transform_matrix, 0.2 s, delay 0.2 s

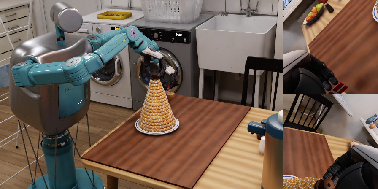R 586 87 269, 0 0 -100, 76 65 0, 16, tips 15 31 124, 21 62 125, 4 62 125. L 494 388 86, -1 3 -100, -100 1 1, 19, tips 15 -30 124, 21 -64 125, 4 -64 125. Base. Camera 1425 -1375 881, -49 78 -39, 86 51 -5
right matrix: -0.648 0.761 -0.002 0.586 0.761 0.648 -0.004 0.087 -0.002 -0.004 -1.000 0.269; gripper: 0.016; thumb: 0.015 0.031 0.124; index: 0.021 0.062 0.125; middle: 0.004 0.062 0.125
left matrix: -0.011 -1.000 -0.006 0.494 -1.000 0.010 0.026 0.388 -0.026 0.006 -1.000 0.086; gripper: 0.019; thumb: 0.015 -0.030 0.124; index: 0.021 -0.064 0.125; middle: 0.004 -0.064 0.125
base: 0.000 0.000 0.000

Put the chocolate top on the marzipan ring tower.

right matrix: -0.649 0.761 -0.002 0.586 0.761 0.649 -0.004 0.088 -0.002 -0.005 -1.000 0.269; gripper: 0.001; thumb: 0.015 0.035 0.123; index: 0.021 0.059 0.125; middle: 0.004 0.061 0.125
left matrix: -0.011 -1.000 -0.004 0.494 -1.000 0.011 0.025 0.387 -0.025 0.004 -1.000 0.085; gripper: 0.015; thumb: 0.015 -0.033 0.124; index: 0.021 -0.061 0.125; middle: 0.004 -0.060 0.125
